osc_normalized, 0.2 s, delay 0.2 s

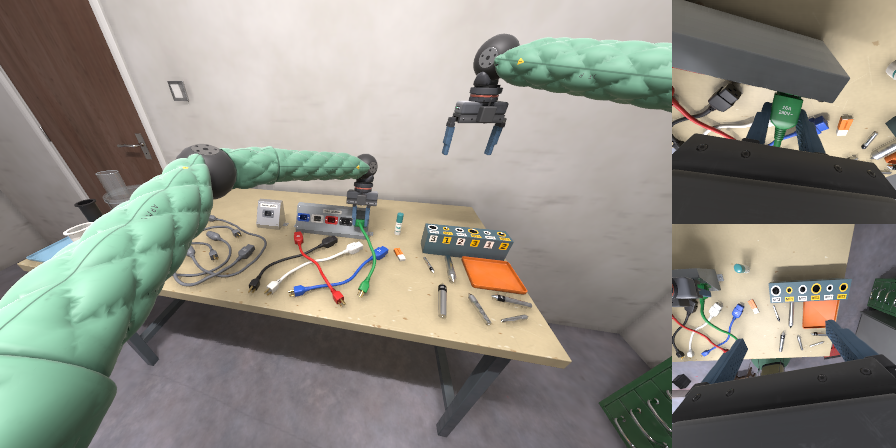R 798 -363 374, 0 0 -100, 0 -100 0, 110. L 875 -84 81, -26 5 -96, -18 -98 0, 34. Camera 150 -2 544, 84 1 -54, 1 -100 0

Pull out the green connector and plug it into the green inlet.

[0.008, -0.005, -0.005, 0.000, 0.000, 0.000, -1.00, -0.026, 0.001, 0.021, 0.011, 0.007, -0.005, 0.57]
